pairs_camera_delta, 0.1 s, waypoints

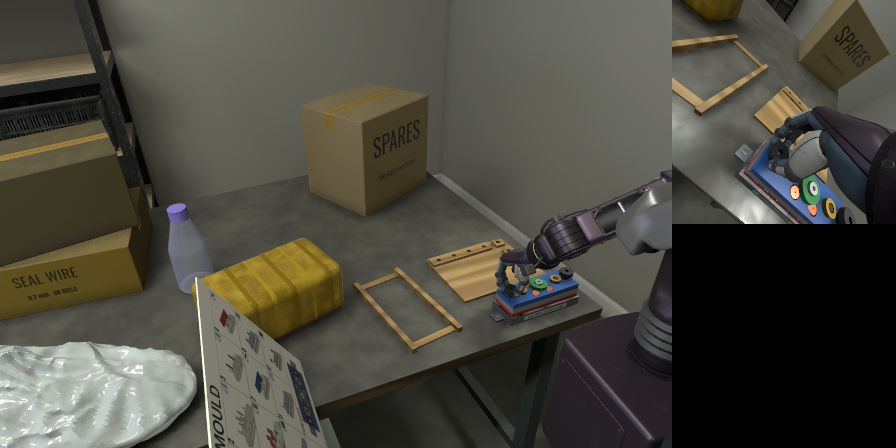R 371 136 1012, 7 85 52, -43 -44 79, 16, tips 13 23 104, 26 49 105, 7 54 105, -8 34 52, -18 33 47. Base. Camera 741, -7 -85 -52

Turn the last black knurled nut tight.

position x=-1 y=+0 z=+0 rotation rx=+0.7 ry=+9.4 rz=+5.9 grip=-15 thumb thumb_x=+5 thumb_y=+37 thumb_z=-19 index index_x=-9 index_y=-17 index_z=-8 middle middle_x=-2 middle_y=-18 middle_z=-9 ring ring_x=+0 ring_y=+0 ring_z=-2 little little_x=+1 little_y=+0 little_z=-2 | base forward=+0 left=+0 turn_left=+0.0
